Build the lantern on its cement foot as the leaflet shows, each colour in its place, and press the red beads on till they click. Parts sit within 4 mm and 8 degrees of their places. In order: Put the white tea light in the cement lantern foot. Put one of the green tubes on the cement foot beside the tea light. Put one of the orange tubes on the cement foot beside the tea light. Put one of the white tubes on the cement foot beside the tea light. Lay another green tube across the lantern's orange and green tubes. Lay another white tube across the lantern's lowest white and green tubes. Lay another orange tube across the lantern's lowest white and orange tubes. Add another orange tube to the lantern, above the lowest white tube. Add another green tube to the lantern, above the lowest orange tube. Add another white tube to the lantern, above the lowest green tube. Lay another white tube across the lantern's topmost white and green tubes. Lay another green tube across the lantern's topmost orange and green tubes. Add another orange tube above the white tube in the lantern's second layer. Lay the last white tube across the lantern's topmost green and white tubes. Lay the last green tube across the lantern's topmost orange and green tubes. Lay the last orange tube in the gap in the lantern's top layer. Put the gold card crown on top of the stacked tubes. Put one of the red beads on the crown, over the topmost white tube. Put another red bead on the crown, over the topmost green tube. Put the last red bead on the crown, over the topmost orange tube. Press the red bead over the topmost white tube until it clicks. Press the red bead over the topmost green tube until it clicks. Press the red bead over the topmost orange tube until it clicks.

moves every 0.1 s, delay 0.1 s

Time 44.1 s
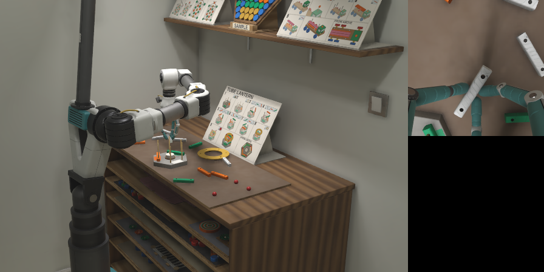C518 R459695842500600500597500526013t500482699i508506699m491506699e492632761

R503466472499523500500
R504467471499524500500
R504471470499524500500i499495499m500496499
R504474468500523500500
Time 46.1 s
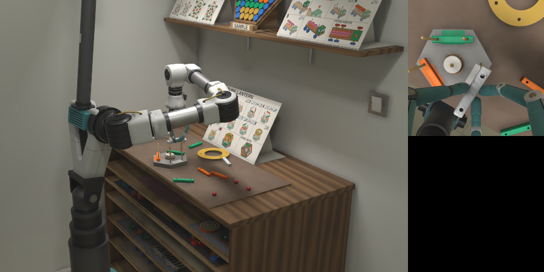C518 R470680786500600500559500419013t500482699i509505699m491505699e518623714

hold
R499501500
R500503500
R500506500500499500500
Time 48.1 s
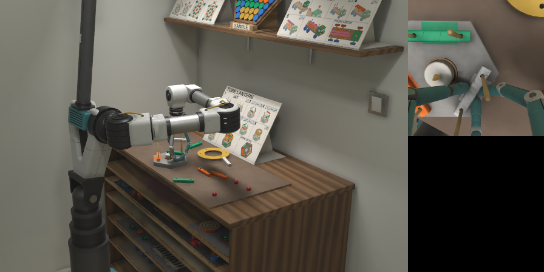C518 R470703786500600500560500420014t500481699i509506699m491505699e519634713

R498500500t500500501i499500500m500500501
Rt500499500i501500500m499500500
Rt500499500i502501500m498501500
Rt500498499i503501499m497501499
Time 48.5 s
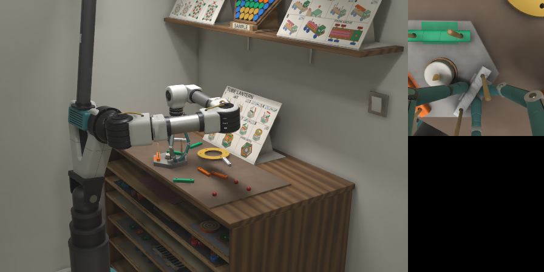C518 R470703786500600500560500420016t500480700i509506699m490506699e519634713

R499497500t500497500i503501500m497501500
R499486500t500494500i509505500m491505500
R499471501t500497500i509504501
R498455501t500500499
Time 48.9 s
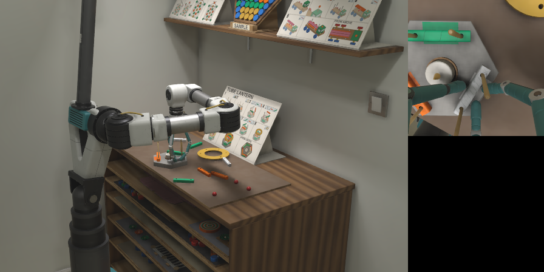C518 R470701786500600500560500420030t500475700i516510699m483510699e519633713

R498444499500501499500t500502500
R499441493500503499500i501501500
R501446484500506500500m499500500
R504465471500512500500e502483470
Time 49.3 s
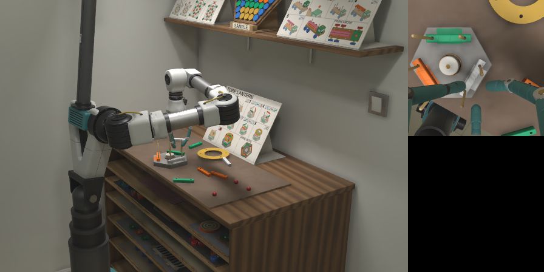C518 R470683785501600500558500419034t500476700i520512699m480512699e518625713

R507485459500517500500
R508502453500520500500
R508511451499521500500
R508518453499522500500
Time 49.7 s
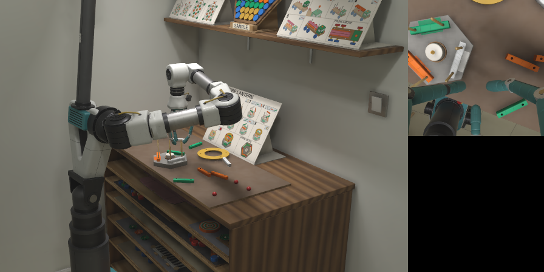C518 R473678772501600501541501409035t500476700i520512699m479512699e520621701

R507522454499522500500
R507525454499522500500
R507526454500522500500
R507528455500522500500e492517439
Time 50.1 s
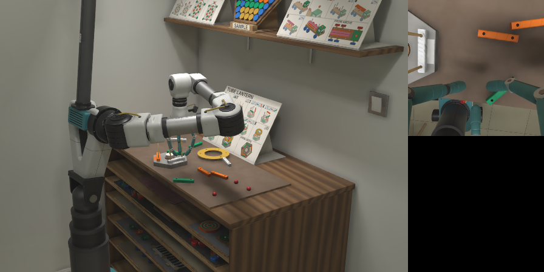C518 R476686756501600500517500401035t500476700i520512699m479512699e520626683

R507530457500521500500e488515441
R505532465499516500500e489516452
R503531476499511500500
R501523487499506500500
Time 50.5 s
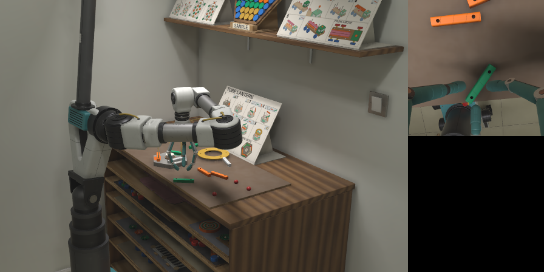C518 R479696742500600500494500400035t500476700i520512699m479512699e517631665

hold
hold
hold
hold
hold
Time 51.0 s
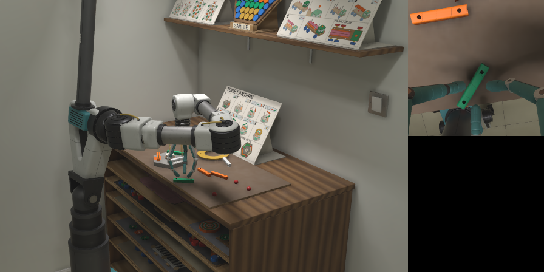C518 R479701740500600500490500400035t500476700i520512699m479512699e516634661

hold
R498499501
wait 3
R498505501t500503500i498499500m502499500
R498511501t500505500i496497500m504498500
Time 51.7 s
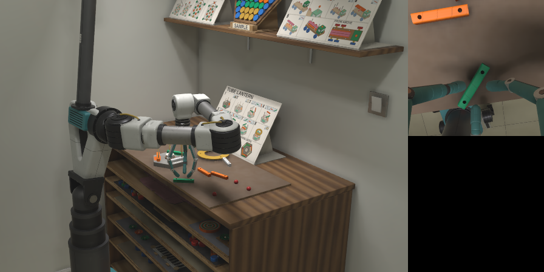C518 R479701740500600500490500400034t500477700i520512699m479512699e517634661

R498516501t500505500
R498515500t500505500i496498500m504498500
R498511500t500505500i496498500m504498500
R499507500t500505500i496498500
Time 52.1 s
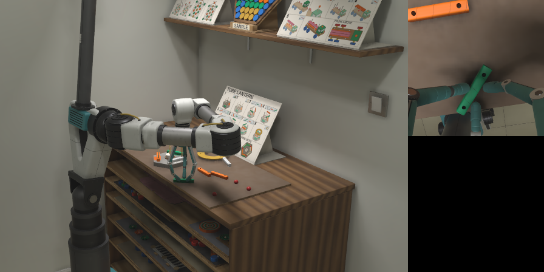C518 R479706740500600499491499400022t500484700i515509699m484509699e517636661

R499503501t500501500i496497500m503498500
Ri500499500m503497500
Rt500500499m504497500
Rm504497500
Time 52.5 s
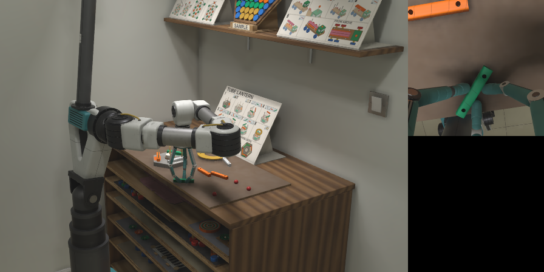C518 R479707740500600500490500400019t500483700i513509700m487509700e517637661

Rm504496500
R498497500t500505499i495496498m503496498
R498484501t500507498i493495497m504496497
R497468504500498500500i495496498
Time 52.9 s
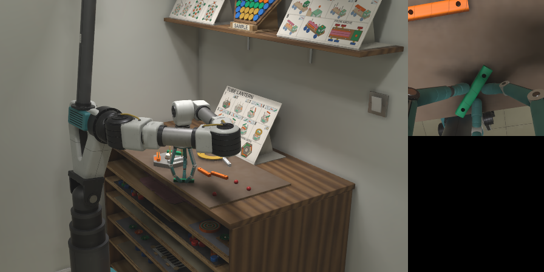C518 R479707740500600500490500400016t500483700i512508699m490507699e517637661

R492456519500494500500i498497499
R486453534500488500500i497496499m503496498e510476541
R481454547500484500500m503496499
R479456553500482500500
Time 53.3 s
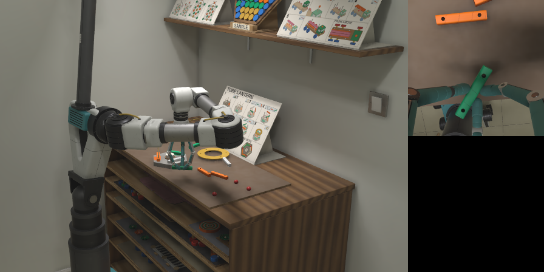C518 R476694747500600500499500400014t500484699i510507698m491508698e519632669

R477459556500481500500
R477462558500481500500
R476470561500480500500e494479568
R475478563500480500500e490484568
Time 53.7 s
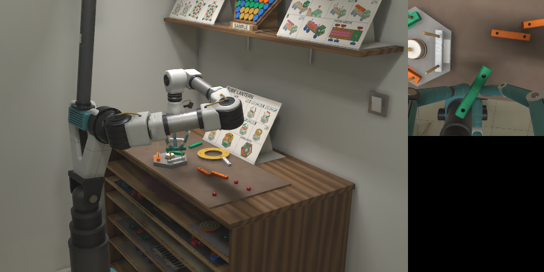C518 R469680766500600500521500402014t500484699i510507698m491508699e520623693

R474488565500481500500
R474494567501481500500
R474498568501481500500
R475501565501481500500
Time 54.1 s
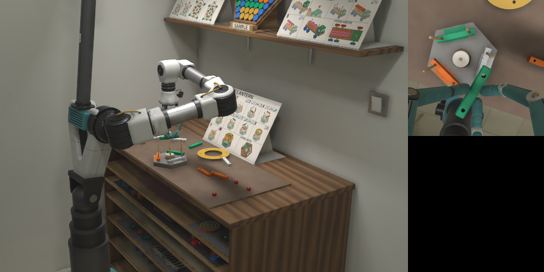C518 R461676788500600499543499410014t500484699i510507698m491508699e516618718

R479508554501485499500
R484515540501489499500
R491514523501494500500
R495508510501497500500
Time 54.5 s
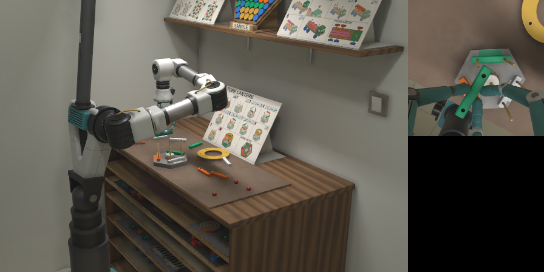C518 R455679806501600499557499418014t500484699i510507698m491508699e508619737

hold
hold
R499499500501500500500
R499499500
